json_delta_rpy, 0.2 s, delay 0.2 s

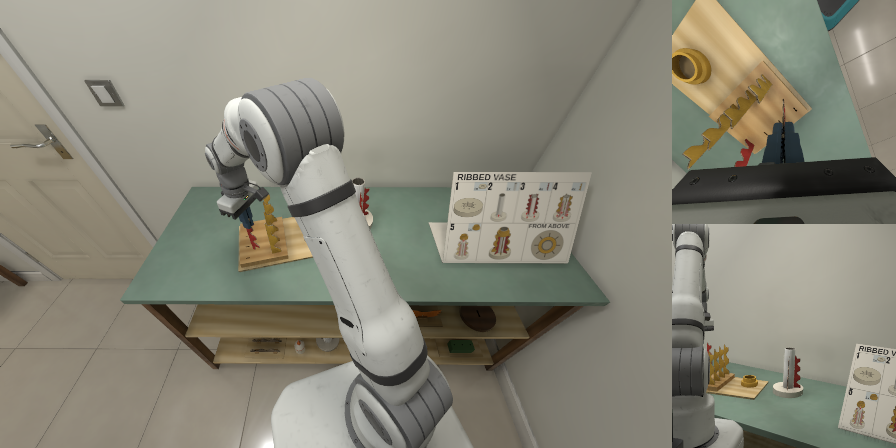R 589 201 981, 1 1 -100, -75 66 -1, 3. Camera 0 125 1525, 66 -22 -71, -31 -95 0

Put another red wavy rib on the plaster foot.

{"arm": {"position": {"x": -17.2, "y": -32.7, "z": -0.6}, "rotation": {"roll": 0.1, "pitch": 0.1, "yaw": -15.6}, "grip": 0.00}}
